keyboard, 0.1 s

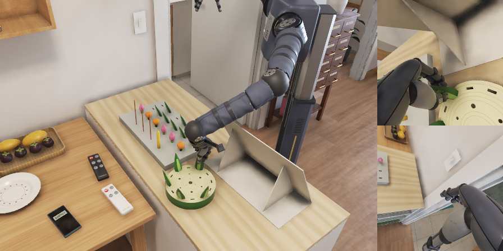R 109 504 1663, 0 100 0, -100 0 6, 96, tips 15 -12 123, 21 106 124, 4 106 125, -13 107 122, -28 104 102. L 62 876 938, -19 98 -2, -53 -12 -84, 7, tips 16 -37 125, 23 -58 125, 6 -58 125, -10 -41 62, -22 -40 56. Base. Camera 959, 1 60 80, 100 -2 0

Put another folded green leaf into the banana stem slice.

L> r1 x2 thumb 0 2 0 index 0 -1 0 middle 0 -2 1
